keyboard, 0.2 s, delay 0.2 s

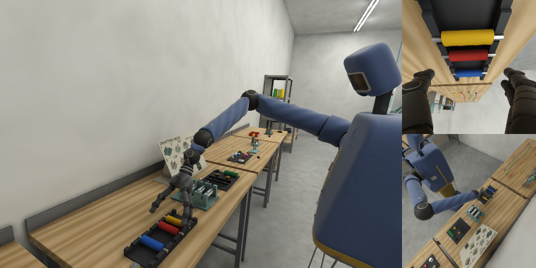R -103 505 742, -29 77 -56, 84 -7 -54, 152, tips 0 -88 177, 15 86 178, -15 86 178. Base. Camera 1455, 1 21 98, 100 -5 0

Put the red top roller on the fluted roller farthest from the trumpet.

> x1
